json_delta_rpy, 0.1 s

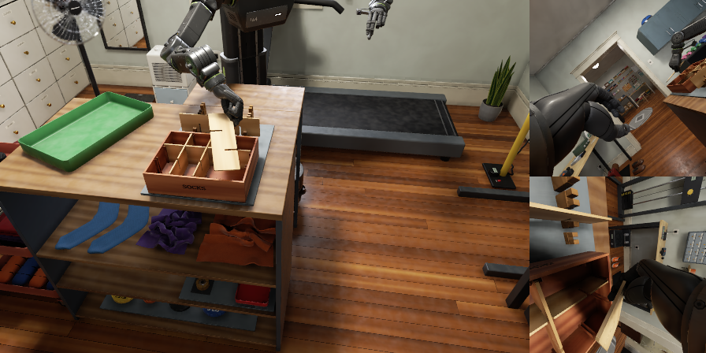R 637 -430 722, 50 -39 -77, 37 90 -22, 0, tips 0 57 93, 17 32 100, 6 39 103, -9 36 47, -18 36 42. L 517 200 832, 46 -53 -71, -47 53 -70, 20, tips 13 -23 104, 19 -55 106, 6 -55 105, -8 -34 55, -18 -33 50. Base. Camera 1516 -810 1320, -67 37 -64, 50 86 -2

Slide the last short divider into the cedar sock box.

{"left": {"grip": 0.25}}
